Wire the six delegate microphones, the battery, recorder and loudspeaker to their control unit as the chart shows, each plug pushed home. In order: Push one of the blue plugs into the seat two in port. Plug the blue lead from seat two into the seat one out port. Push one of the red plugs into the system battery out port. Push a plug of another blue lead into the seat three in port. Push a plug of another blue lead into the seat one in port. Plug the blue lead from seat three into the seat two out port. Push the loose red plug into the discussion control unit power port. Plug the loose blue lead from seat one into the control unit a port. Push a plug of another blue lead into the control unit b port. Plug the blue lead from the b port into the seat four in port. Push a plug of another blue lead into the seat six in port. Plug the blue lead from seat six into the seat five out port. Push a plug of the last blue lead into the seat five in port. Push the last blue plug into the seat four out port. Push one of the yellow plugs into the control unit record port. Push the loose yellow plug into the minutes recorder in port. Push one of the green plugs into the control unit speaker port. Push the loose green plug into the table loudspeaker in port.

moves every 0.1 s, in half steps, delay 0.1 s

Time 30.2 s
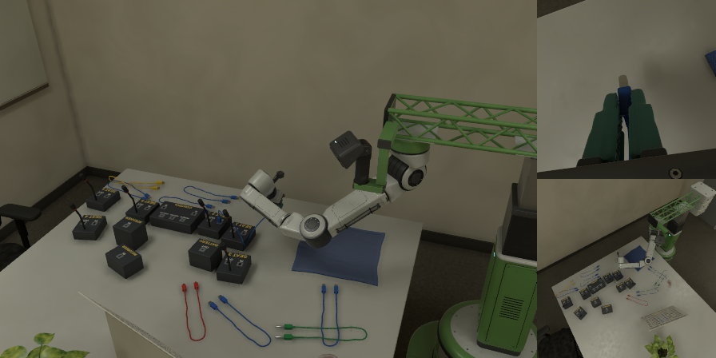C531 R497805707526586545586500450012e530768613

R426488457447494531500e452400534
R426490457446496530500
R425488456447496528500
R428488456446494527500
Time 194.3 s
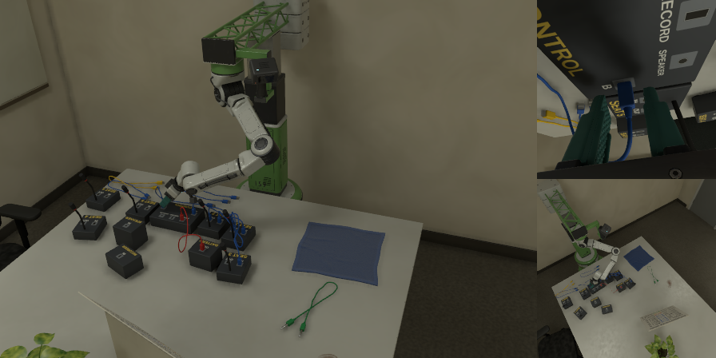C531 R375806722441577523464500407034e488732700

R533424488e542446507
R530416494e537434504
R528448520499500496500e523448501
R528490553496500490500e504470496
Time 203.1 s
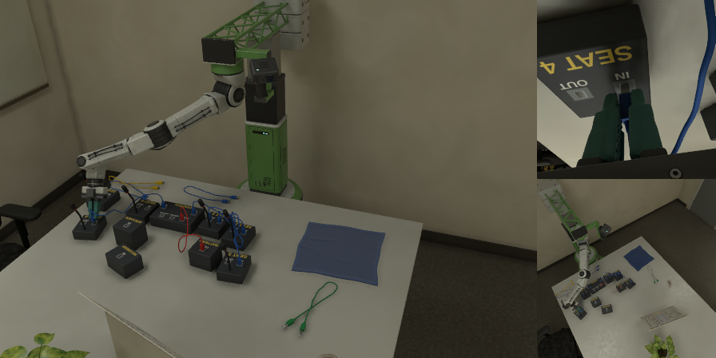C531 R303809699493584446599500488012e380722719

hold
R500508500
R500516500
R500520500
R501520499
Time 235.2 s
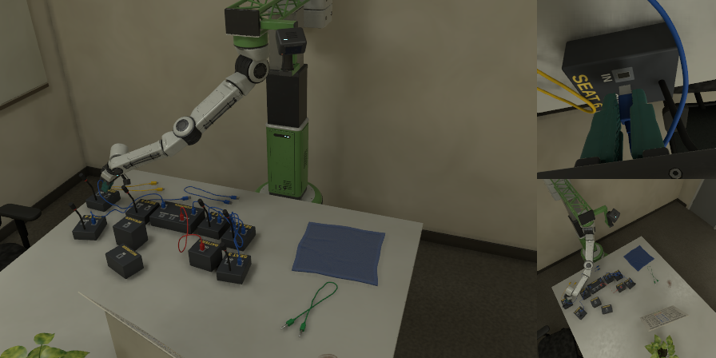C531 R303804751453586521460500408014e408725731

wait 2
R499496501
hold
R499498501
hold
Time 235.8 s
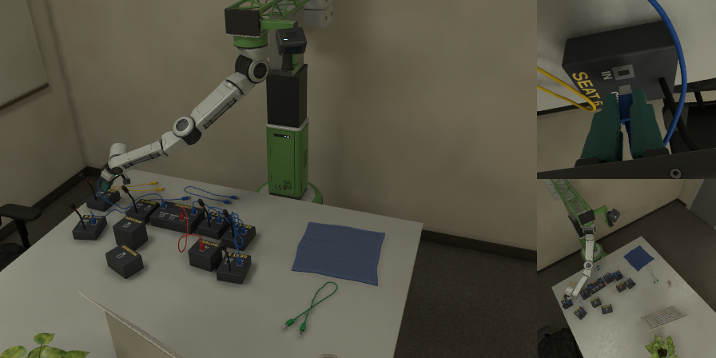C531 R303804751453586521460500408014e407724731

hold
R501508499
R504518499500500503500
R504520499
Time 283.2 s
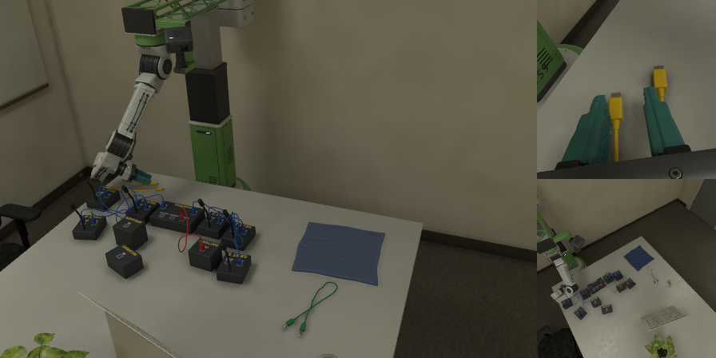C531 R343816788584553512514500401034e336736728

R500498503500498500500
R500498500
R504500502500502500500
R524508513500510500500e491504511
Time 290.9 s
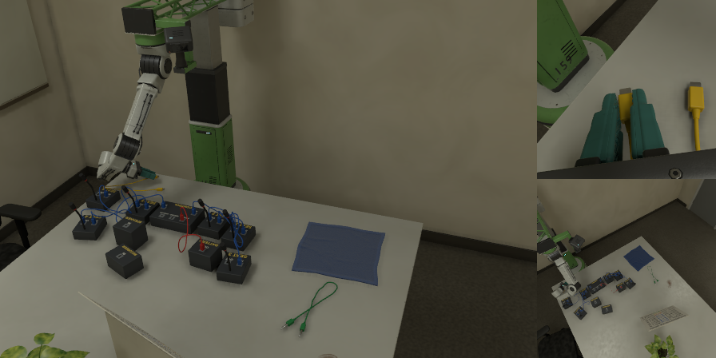C531 R349813796580554525530500405014e344739726

R499454501
R500474500
hold
hold
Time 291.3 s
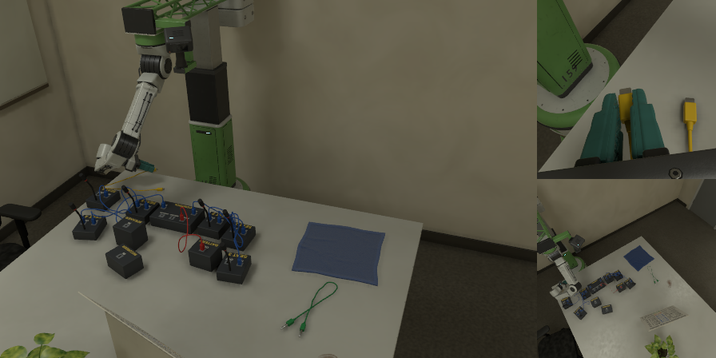C531 R349805796580554525530500405014e344734722

hold
B500503500
B500510500
B500520500
B500530500
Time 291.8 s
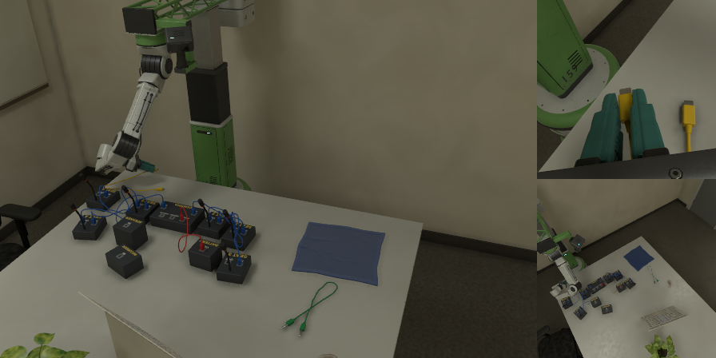C531 R351805795581553525530500405014e346734722

B500539500
B499546500
B499551500
B500554501
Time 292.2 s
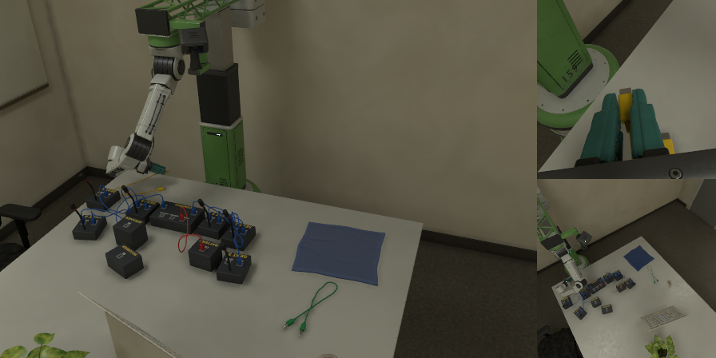C531 R364805790581553525530500405014e361734715

B500554501
B500552500
B500548500
B499542500
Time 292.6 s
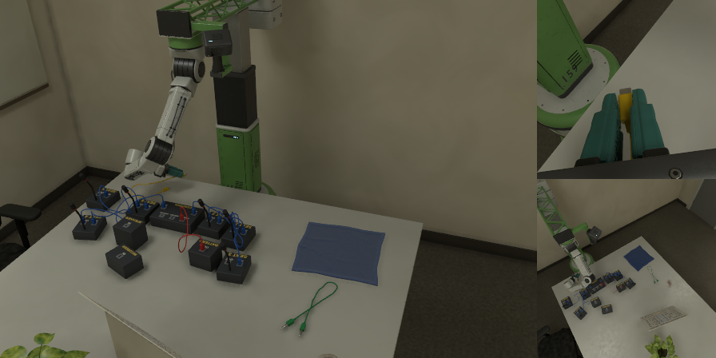C531 R388805780581554526530500405014e384734707

B499534500
B500524500
B500513500
hold
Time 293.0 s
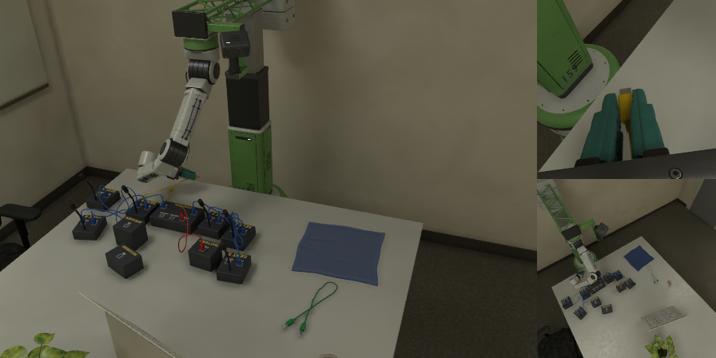C531 R402805775580554526530500405014e398734701

hold
hold
hold
R497492491511508506500
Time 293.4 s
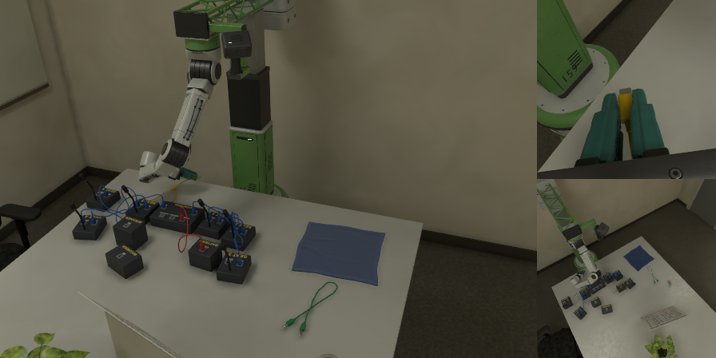C531 R403805774581553526530500405014e399734701

R495484480524518510500
R492478469532526516500
R491474462538534519500
R491472459540538522500
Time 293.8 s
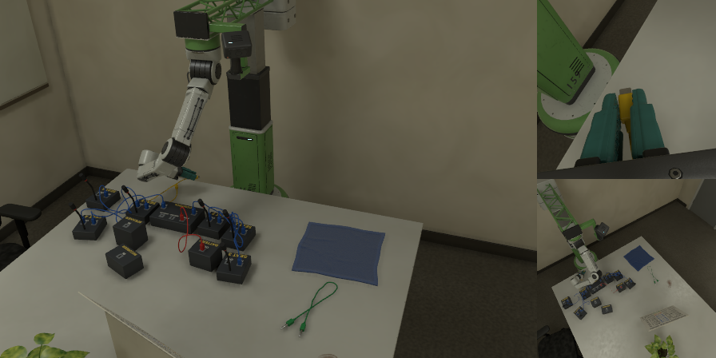C531 R402802771579556525519516403014e400732698

R490474460541540519500
R490474460541540519500
R490474460541540519500
R490476460539542518500e499464476
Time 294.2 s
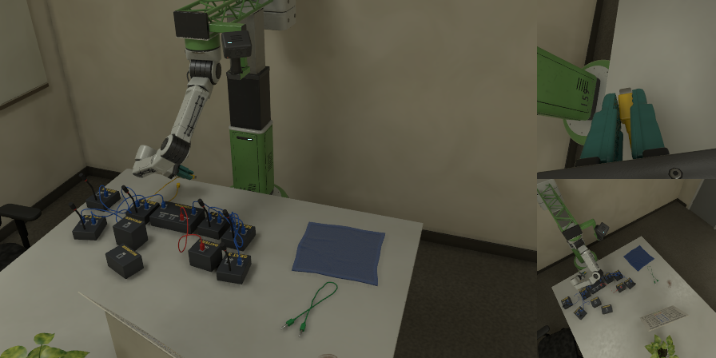C531 R400798763577560520491542409014e401725692

R490478460538544516500e495462477
R490478460538544516500
R490476460538544516500
R488478462536544515500
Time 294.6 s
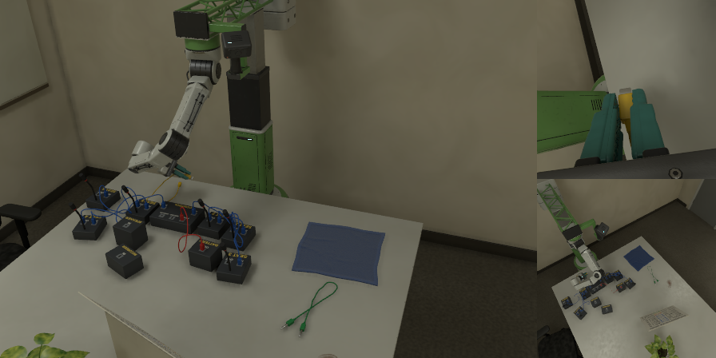C531 R398793755574565515459562433014e401718687

R488480462536546515500
R490480460536546512500
R490480460536546512500
R490482460535548511500e505464482
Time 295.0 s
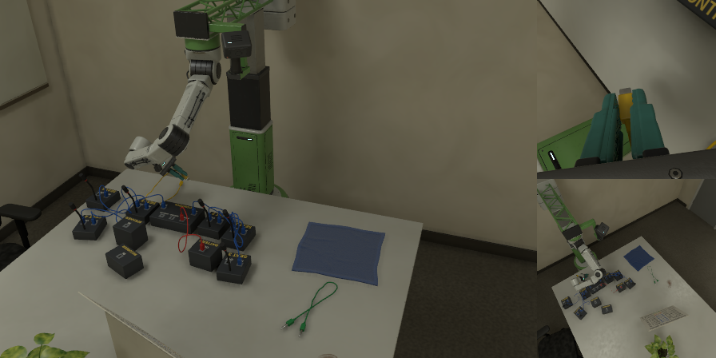C531 R395787745570570509433570474014e402711683

R490484460535548511500e502462484
R490484460534548509500
R490484460534550509500
R488488462534550509500
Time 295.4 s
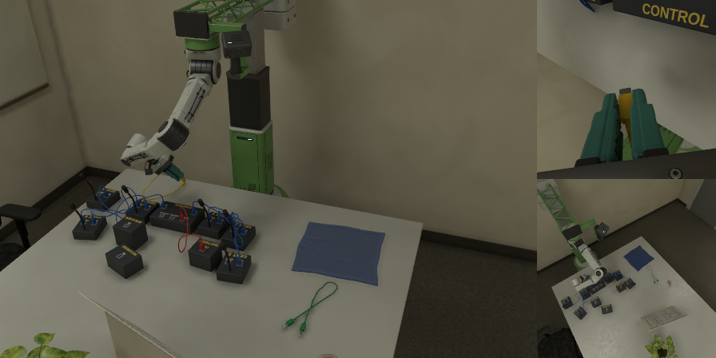C531 R393784737567574504426566517014e403703680

R487488460532550508500
R490490460531552506500
R490492460531552506500e503466489
R490494460530552505500
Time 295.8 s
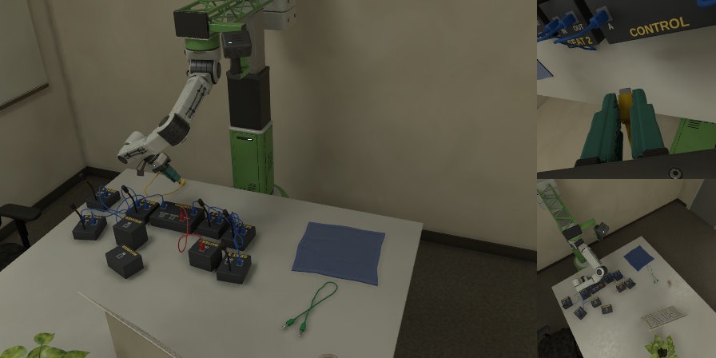C531 R391782729563577498435554553014e405697678

R490496460530552505500
R488498459530552502500
R488502459528554501500
R487508460528554501500
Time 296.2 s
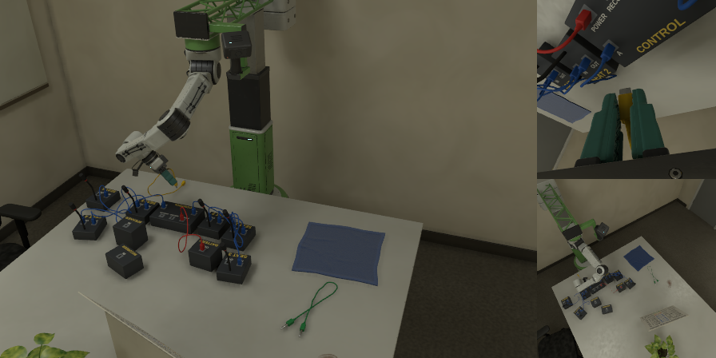C531 R389781721559581493460537584014e406691676

R488514462527554502500e500482497
R490524460525554501500e494488500
R490534460526554498500e491500503
R491558462524554496500e487518507
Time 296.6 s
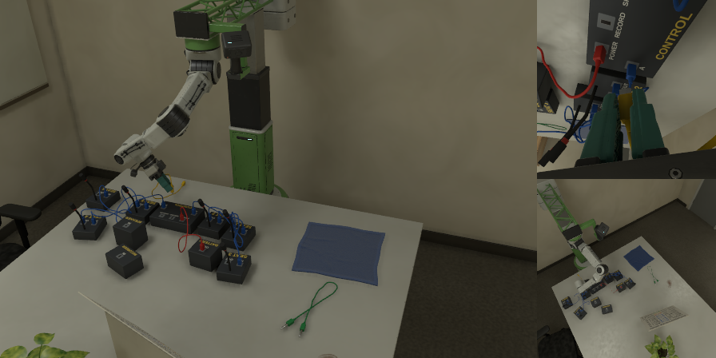C531 R386783712554583487497518598014e406688675

R491578467520548498500
R493578479513532499500
R496564490507516499500e478528512
R499538496503506500500e477506508
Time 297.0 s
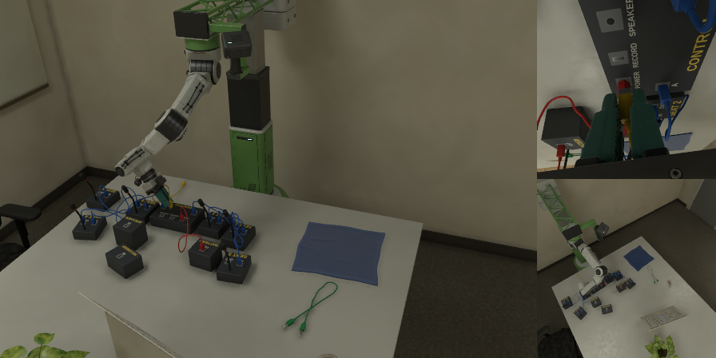C531 R384798704551584481534501594014e403694677

hold
hold
hold
R500506500
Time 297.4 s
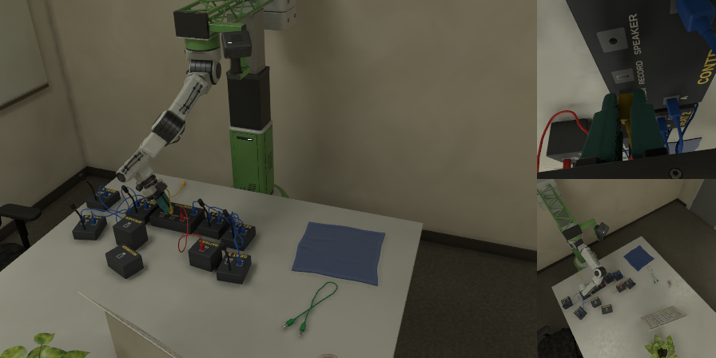C531 R384803703550584481536500593014e400695678

R500514500e489506505
R500516500e490504504
R500512500e490504504
R501512501e490504504
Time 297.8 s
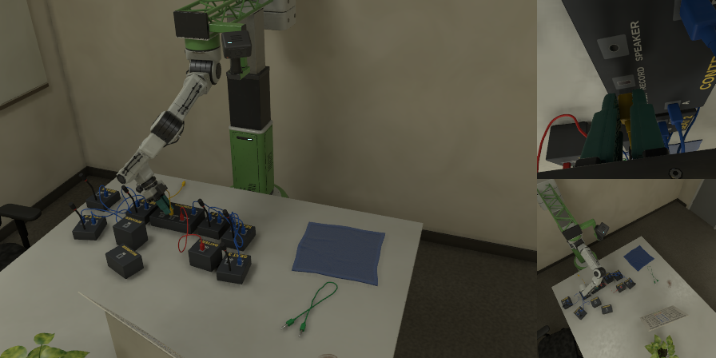C531 R384806703550584480536500593014e399696679

R501512501e489504505
R500508500
hold
hold
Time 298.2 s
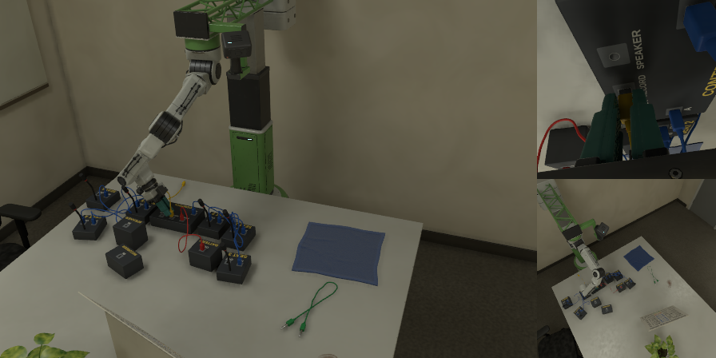C531 R384808703550584481536500593014e397697680

hold
R501506501
R500512500e493504504
R500514500e489504505
R503516500e493504504
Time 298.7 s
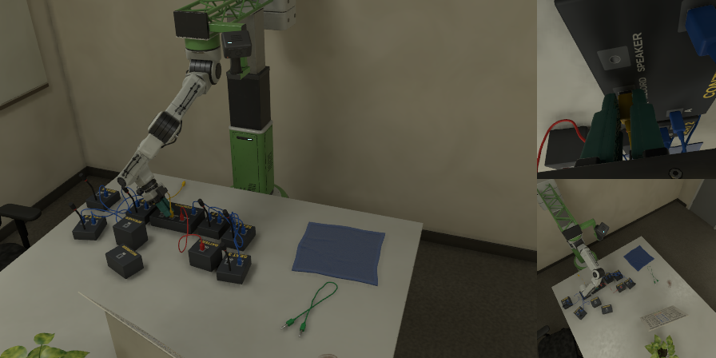C531 R384809703551584480536500593014e396697680

hold
R503508500
hold
hold
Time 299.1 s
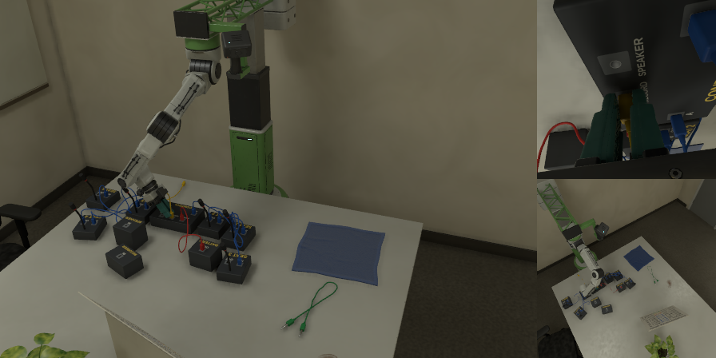C531 R384810703550584480536500593014e395697681

R501504501
R501500501500500500520
hold
hold
hold
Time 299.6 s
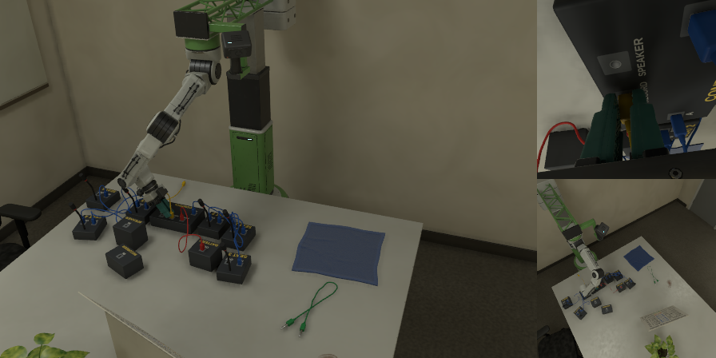C531 R384810703551584480536500593014e395697681

R500498500
hold
R499496501
R491484503e511498495
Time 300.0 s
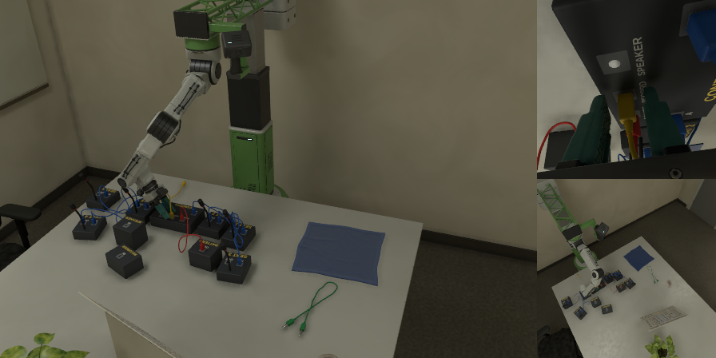C531 R384810703550584480536500593034e395697681

R484468507e517496492
R476452509
R471438511
R471420511500500500500
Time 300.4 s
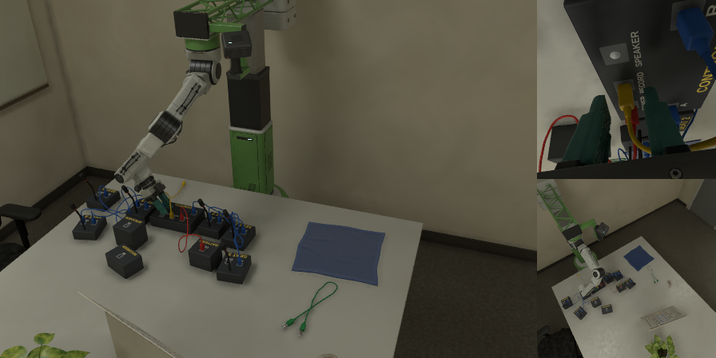C531 R382805704550584481536500593034e397695680

R480406514
R496412531499494501500e497440491
R514424556496486504500
R525430578491468508500
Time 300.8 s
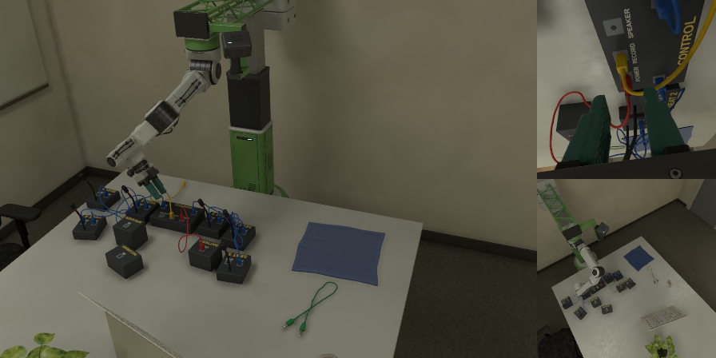C531 R377786708550585481535501594034e396684678

R526434591484448512500
R523456585480434514500e510498496
R518480574481430512500e510514499
R514494564483428511500e516520496
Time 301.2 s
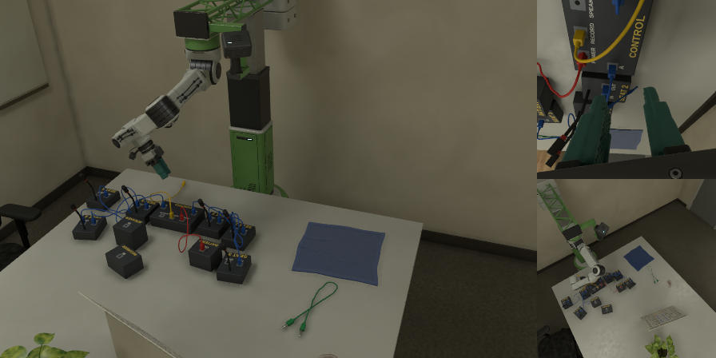C531 R381773724548587487508511599034e398680676

R510498557481426509500
R507502551481426507500
R504502548483426505500
R505504545484426504500e521528499
